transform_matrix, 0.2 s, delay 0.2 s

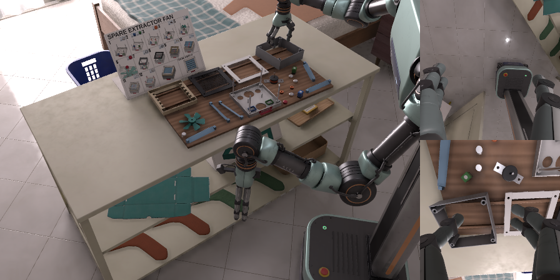R 478 -587 177, 0 0 -100, 75 66 0, 72, tips 0 -49 146, 12 40 147, -12 40 147. L 512 317 193, 0 0 -100, 0 -100 0, 126, tips 0 75 145, 12 -74 147, -12 -74 147. Base. Camera 442 1077 1214, 15 -68 -71, -98 -20 -2
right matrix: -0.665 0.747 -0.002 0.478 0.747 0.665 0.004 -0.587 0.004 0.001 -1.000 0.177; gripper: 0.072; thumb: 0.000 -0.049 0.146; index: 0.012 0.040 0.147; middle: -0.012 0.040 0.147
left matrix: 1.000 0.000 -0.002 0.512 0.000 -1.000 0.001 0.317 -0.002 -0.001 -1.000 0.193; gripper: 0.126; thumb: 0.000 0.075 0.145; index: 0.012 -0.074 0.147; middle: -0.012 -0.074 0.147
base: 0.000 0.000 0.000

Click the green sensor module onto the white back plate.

right matrix: -0.392 0.920 0.003 0.471 0.920 0.392 0.000 -0.586 -0.001 0.003 -1.000 0.176; gripper: 0.041; thumb: 0.000 -0.034 0.146; index: 0.012 0.022 0.147; middle: -0.012 0.022 0.147
left matrix: 1.000 0.000 -0.002 0.512 0.000 -1.000 -0.001 0.317 -0.002 0.001 -1.000 0.193
